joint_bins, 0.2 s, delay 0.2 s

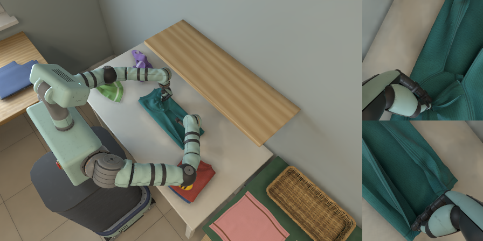R joints 62 51 -62 88 102 -98 77, 481 -209 31, -61 0 -79, 79 0 -61, 0, tips 9 39 103, 17 31 101, 2 45 106. L joints 71 23 -54 56 94 -104 54, 558 91 42, -54 20 -82, -77 27 58, 0, tips 13 -38 103, 18 -45 106, 2 -41 104. Torso joints 238. Base. Camera 66 -651 1276, 34 39 -86, 76 -65 0

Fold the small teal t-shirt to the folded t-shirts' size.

130 124 128 119 128 128 123 0 128 128 128 128 128 128 128 128 128 129 126 128 124 130 127 126 0 128 128 128 128 128 128 128 128 128 128 128 128 128
